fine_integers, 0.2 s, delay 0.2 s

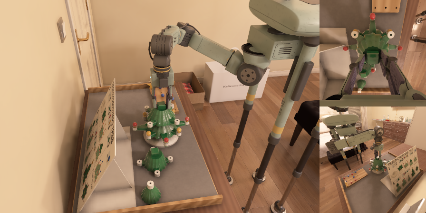R 660 111 190, 0 0 -100, -100 1 0, 42. Base. Camera 798 901 756, -13 -80 -59, -99 16 0
65970,11053,18963,-22145,22261,4,4181,0,0,0

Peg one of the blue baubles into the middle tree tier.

65965,11051,20861,-22147,22257,16,4173,-18,-23,-2
